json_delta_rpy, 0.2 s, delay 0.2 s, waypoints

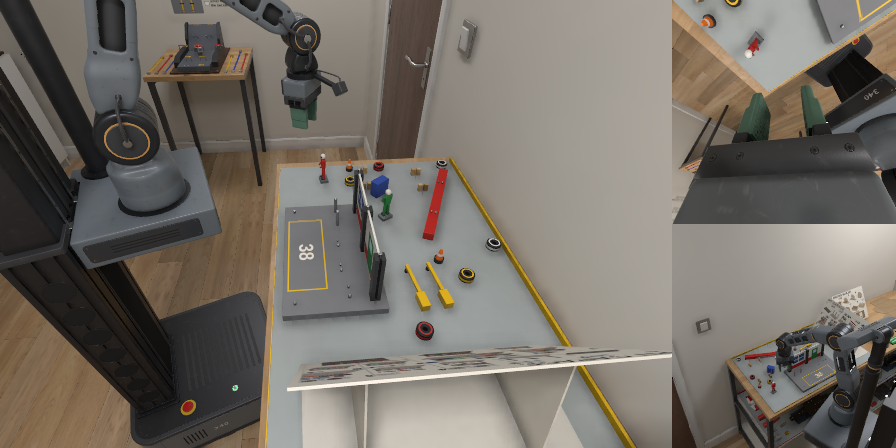R 438 1 228, 0 0 -100, -71 -71 0, 40. Base. Camera 178 -764 609, 31 67 -67, 91 -41 1

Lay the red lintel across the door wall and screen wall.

{"arm": {"position": {"x": -0.6, "y": 0.6, "z": 0.2}, "rotation": {"roll": -0.2, "pitch": 0.0, "yaw": -0.1}}, "base": {"forward": 36.2, "left": -3.5, "turn_left": -11.5}}
